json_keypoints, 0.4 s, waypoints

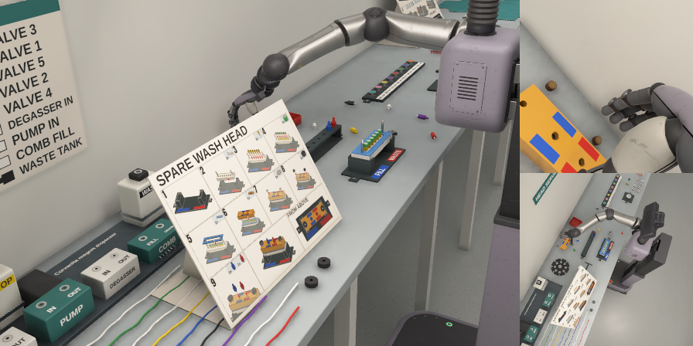R 625 109 79, 0 0 -100, 100 3 0, 67, tips 13 0 105, 17 79 106, 4 79 105, -11 80 102. Base. Camera -240 1374 711, 49 -75 -45, -85 -52 -5
{"arm": {"points": [624.3, 108.6, 198.9, 581.4, 107.3, 78.7, 668.2, 110.2, 79.1], "thumb": [12.6, -0.2, 104.7], "index": [17.5, 78.9, 105.6], "middle": [3.6, 79.5, 105.1], "ring": [-10.6, 79.9, 102.3]}, "base": [0.0, 0.0, 0.000]}

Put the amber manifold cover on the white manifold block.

{"arm": {"points": [626.8, 109.0, 141.2, 583.6, 107.5, 21.2, 670.2, 110.4, 21.3], "thumb": [12.7, -0.2, 104.7], "index": [17.6, 79.6, 105.6], "middle": [3.6, 79.3, 105.1], "ring": [-10.6, 79.7, 102.3]}}
